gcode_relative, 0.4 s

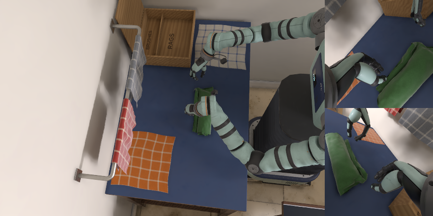R 544 -132 76, -9 15 -98, 86 50 0, 14, tips 13 26 105, 18 52 105, 4 53 106. L 546 56 77, -22 -8 -97, -97 14 21, 13, tips 13 -26 104, 18 -52 105, 3 -52 106. Base. Camera 519 560 1364, 13 -37 -92, -99 -12 -9

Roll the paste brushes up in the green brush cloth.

T1 G91 G1 X0.2 Y11.5 Z3.6 A-1.3 B3.2 C-3.2 S47.9
T1 M100 (thumb) 0.0 -18.8 0.2
T1 M100 (index) 0.0 20.0 0.0
T1 M100 (middle) 0.0 18.4 0.0
T2 G91 G1 X-6.4 Y12.1 Z1.7 A-3.2 B-0.4 C1.4 S49.0
T2 M100 (thumb) 0.5 19.5 0.0
T2 M100 (index) 0.3 -19.8 0.0
T2 M100 (middle) 0.0 -18.4 0.2
